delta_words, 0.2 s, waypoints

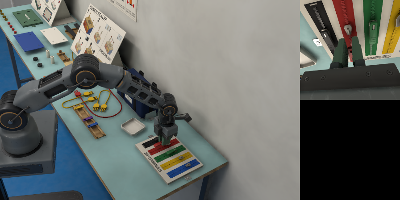R 110 990 1001, 1 100 0, 55 0 -84, 12. Base. Camera 1042, 3 61 79, 100 -5 0

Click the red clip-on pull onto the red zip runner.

R right 3 down 1 away 2 tipaway 0 close 12
